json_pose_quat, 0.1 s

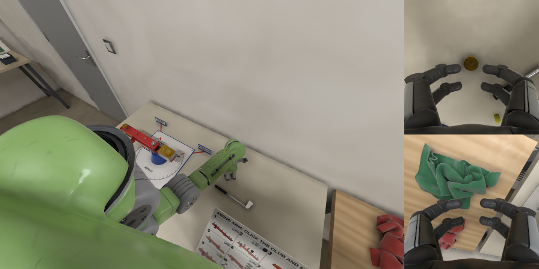R 227 -645 195, 0 0 -100, -31 95 0, 28, tips 18 -22 130, 18 22 130, -18 22 130, -18 -22 130. L 476 90 28, 0 0 -100, -80 -61 0, 34, tips 19 25 131, 18 -25 130, -18 -25 130, -18 25 130. Base. Camera 96 35 850, 52 31 -79, 51 -86 0
{"right": {"position": [0.227, -0.645, 0.195], "rotation": [0.001, -0.159, 0.987, 0.001], "gripper": 0.028, "thumb": [0.018, -0.022, 0.130], "index": [0.018, 0.022, 0.130], "middle": [-0.018, 0.022, 0.130], "ring": [-0.018, -0.022, 0.130]}, "left": {"position": [0.476, 0.090, 0.028], "rotation": [0.001, -0.896, 0.444, 0.001], "gripper": 0.034, "thumb": [0.019, 0.025, 0.131], "index": [0.018, -0.025, 0.130], "middle": [-0.018, -0.025, 0.130], "ring": [-0.018, 0.025, 0.130]}, "base": [0.000, 0.000, 0.000]}

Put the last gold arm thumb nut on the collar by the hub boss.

{"right": {"index": [0.018, 0.023, 0.131], "middle": [-0.018, 0.022, 0.131], "ring": [-0.018, -0.022, 0.131]}, "left": {"position": [0.475, 0.092, 0.007], "rotation": [-0.002, -0.897, 0.442, -0.001], "gripper": 0.035}}
